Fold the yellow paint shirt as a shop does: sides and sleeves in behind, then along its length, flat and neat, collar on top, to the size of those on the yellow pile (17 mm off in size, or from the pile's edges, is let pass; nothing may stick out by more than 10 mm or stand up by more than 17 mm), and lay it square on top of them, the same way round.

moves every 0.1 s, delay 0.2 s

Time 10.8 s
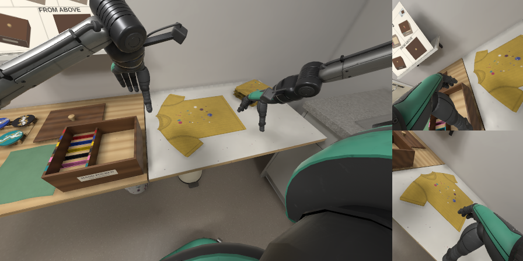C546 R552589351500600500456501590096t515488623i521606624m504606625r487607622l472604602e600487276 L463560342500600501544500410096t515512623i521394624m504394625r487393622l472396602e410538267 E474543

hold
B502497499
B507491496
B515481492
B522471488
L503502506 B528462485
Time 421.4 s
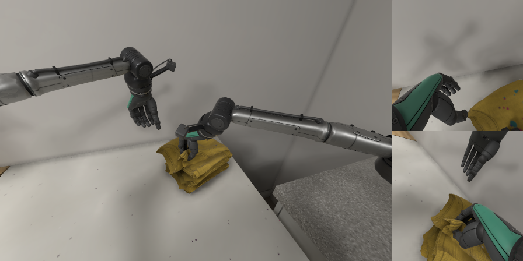C532 R493588343496600493438503578002t516544620i520560624m504562624r488561622l472563610e586538289 L462565366524597492561479423049t515485625i521421625m504421626r488421622l472418609e412521283 E498522

R498500502499500499500t501508497i500493498m500497500
R498499502499500499500i499492498r500499500l501499500
R498499502m500497500r500499500l501499500
Rt501509496i500491497m500497499r500498500l500498500
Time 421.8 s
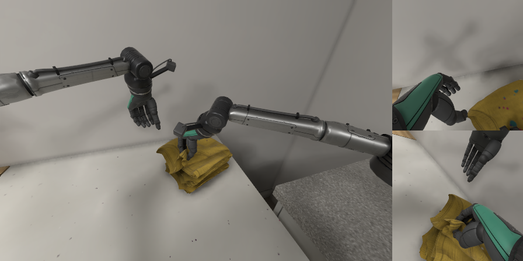C532 R493588344497600492438504578001t517544620i521560624m504560624r488558622l472561610e585538289 L462565366524597492561479423049t515485625i521421625m504421626r488421622l472418609e412521283 E498522

Rt501510496m500497499
Ri500491497m500497499
hold
Rr500499500l500499500
Rt500511496m500497499
Ri499490497
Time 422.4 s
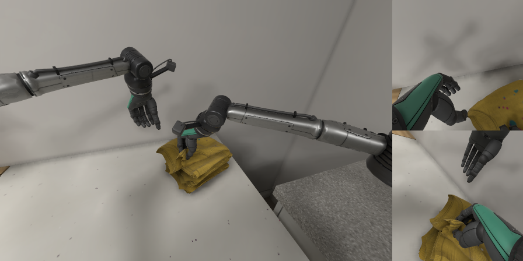C532 R492587345497600492438504578000t517544621i521560625m504558624r488556622l472558610e584538290 L462565366524597492561479423049t515485625i521421625m504421626r488421622l472418609e412521283 E498522

hold
Rm500496499r500499500l500499500
Rt501512495i500489496
R500499500499500500500
R500498500499501499500r500499500
R500497499m501496498
R501497498l501499500
R502497497
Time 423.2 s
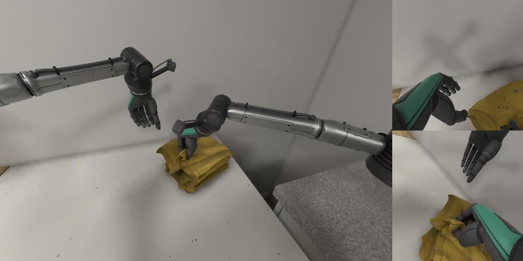C532 R492587345498600491439505579000t517544621i522559625m504558624r488554622l472557610e584538290 L462565366524597492561479423049t515485625i521421625m504421626r488421622l472418609e412521283 E498522

R502497497
R503497496
R503498496
R503499496
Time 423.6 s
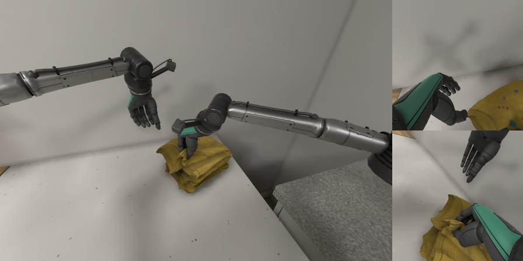C532 R493586344498600492439506579000t517544621i522559625m504557624r488554622l473556610e585537289 L462565366524597492561479423049t515485625i521421625m504421626r488421622l472418609e412521283 E498522

R503499496
R503499496
R502499497
R501500498
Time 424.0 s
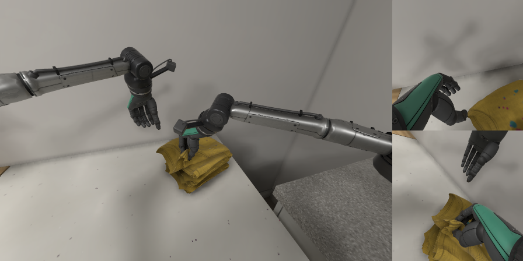C532 R494586342498600492439506579000t517544621i522559625m504557624r488554622l473556610e587537288 L462565366524597492561479423049t515485625i521421625m504421626r488421622l472418609e412521283 E498522

hold
hold
hold
R501499499500499501500
R501499499502499502500e506498497
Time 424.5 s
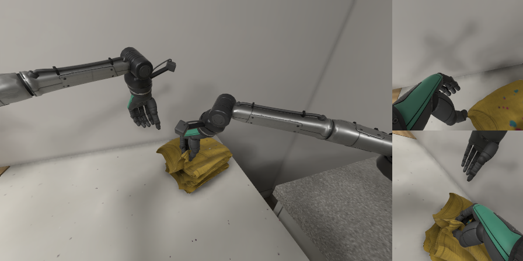C532 R495586341498600491439506579000t517544621i522559625m504557624r488554622l473556610e587537288 L462565366524597492561479423049t515485625i521421625m504421626r488421622l472418609e412521283 E498522

R502499498504499503500
R502499498505500504500
R502500497506500506500
R503500497508500507500
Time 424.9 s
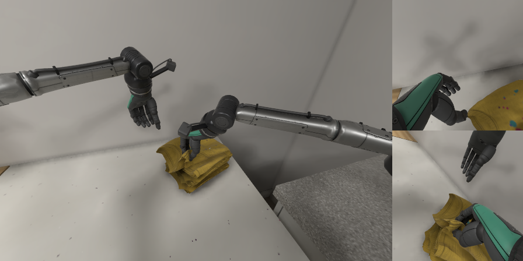C532 R495585341494600496438500578000t517544621i522559625m504557624r488554622l473556610e590537287 L462565366524597492561479423049t515485625i521421625m504421626r488421622l472418609e412521283 E498522

R504500496510500508500
R503500495511500508500
R503500495511500509500
R503500495511500509500
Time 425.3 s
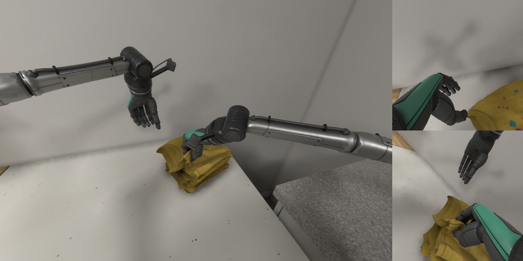C532 R496585340482598511439480577000t517544621i522559625m504557624r488554622l473556610e597540282 L462565366524597492561479423049t515485625i521421625m504421626r488421622l472418609e412521283 E498522

R504500496511500509500
R504500496511500509500
R504500496510500508500
R503500496509500507500
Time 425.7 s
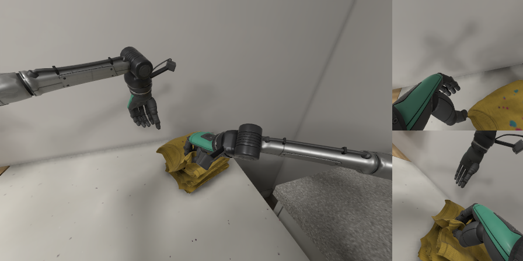C532 R497585339470592526443461572000t517544621i522559625m504557624r488554622l473556610e603546276 L462565366524597492561479423049t515485625i521421625m504421626r488421622l472418609e412521283 E498522

R502501497508500506500
R501501497506500506500
R501501498504500504500
R501500499503500502500
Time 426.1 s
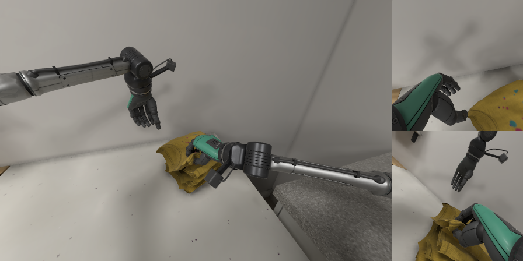C532 R497585338463586535447449568000t517544621i522559625m504557624r488554622l473556610e607552272 L462565366524597492561479423049t515485625i521421625m504421626r488421622l472418609e412521283 E498522

hold
hold
R500499500
hold
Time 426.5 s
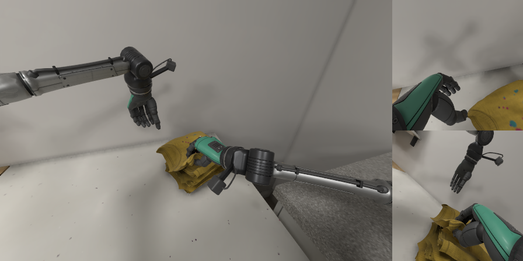C532 R498585338462585537447447567000t517544621i522559625m504557624r488554622l473556610e608553271 L462565366524597492561479423049t515485625i521421625m504421626r488421622l472418609e412521283 E498522

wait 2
L506500503t500505500i500495500m500495500r500494500l501495500
L512500506
L517500508i500496500m500496500r500496500e517496506
L519501508l500499500e519497507
L521501508500500499500
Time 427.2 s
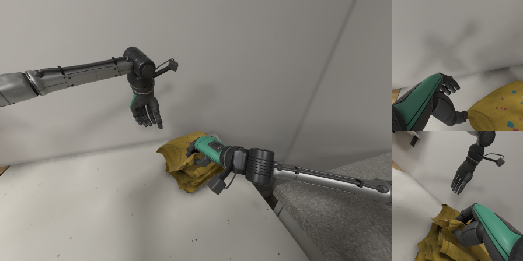C532 R498585338462585537447447567000t517544621i522559625m504557624r488554622l473556610e608553271 L465565368524597492561479423058t515489625i521417626m504417626r488416622l473414609e416521285 E498522

L521503508
L521503509
L521504509499500499500
L520505508
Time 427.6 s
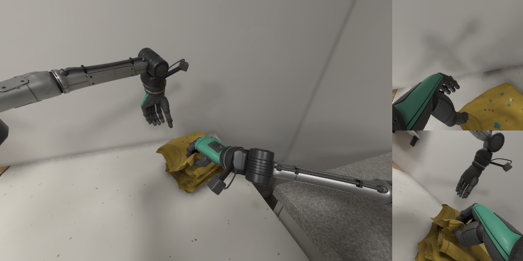C532 R498585338462585537447447567000t517544621i522559625m504557624r488554622l473556610e608553271 L473566371525597492560478423059t515490625i521416626m504416626r488415622l473413609e425522288 E498522

L519505507500500499500
L516507506500500499500
L514508505
L511508503500500499500
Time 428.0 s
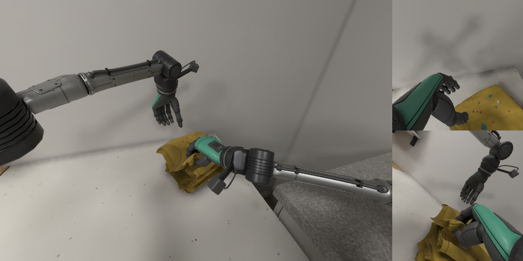C532 R498585338462585537447447567000t517544621i522559625m504557624r488554622l473556610e607553271 L482569375526596490560476424059t515490625i521416626m504416626r488415622l473413609e433524291 E498522

L509509502500500499500
L506510500
L504512499
L502514498
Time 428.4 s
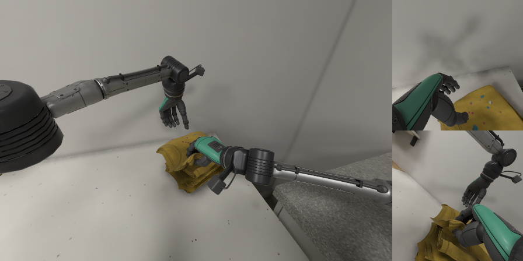C532 R498585338462585537447447567000t517544621i522559625m504557624r488554622l473556610e607553271 L486572376527596490560475424059t515490625i521416626m504416626r488415622l473413609e437526292 E498522

L501517498
L501517498e497505500
L501516498e498503500
L501513498
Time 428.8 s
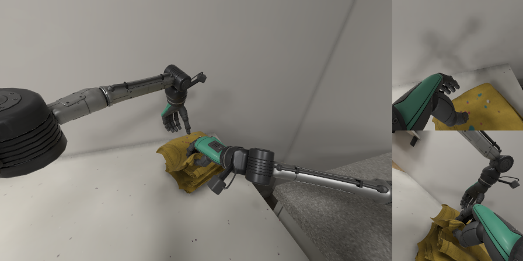C532 R498585338462585537447447567000t517544621i522559625m504557624r488554622l473556610e608553271 L487578375527596490560475424059t515490625i521416626m504416626r488415622l473413609e436529292 E498522

L501511498
hold
L500502499
L500499499500500499500
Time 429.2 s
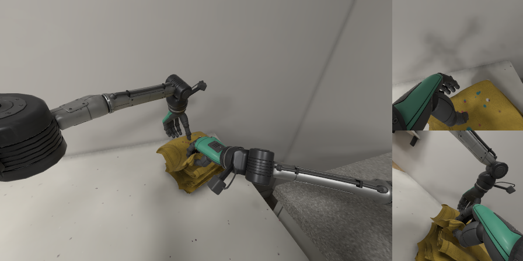C532 R498585338462585537447447567000t517544621i522559625m504557624r488554622l473556610e607553271 L487584374527596490560475424059t515490625i521416626m504416626r488415622l473413609e436530292 E498522

hold
hold
R500499499 L501500499499500500500
R501499499500501501500 L502500498
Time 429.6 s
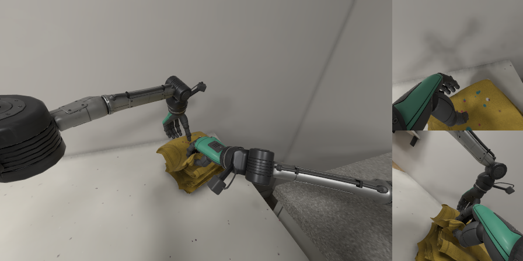C532 R498585338462585537447447567000t517544621i522559625m504557624r488554622l473556610e607553271 L487584374528595490559475424059t515490625i521416626m504416626r488415622l473413609e435530292 E498522

R501499498 L502500498
R501499498 L502500497
R501499498 L502499497
R502500498 L502499497
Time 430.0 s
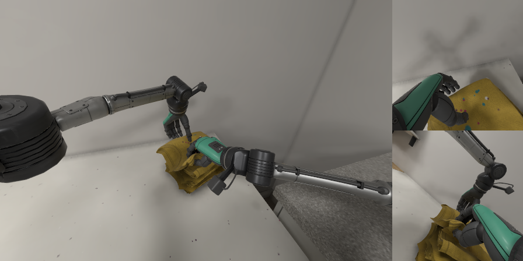C532 R498585337461585537448447567000t517544621i522559625m504557624r488554622l473556610e608554270 L488584374528595489560474424059t515490625i521416626m504416626r488415622l473413609e435530292 E498522

R502500497 L502499497
R502499497 L502500497
L502500497
R501499498 L502500496
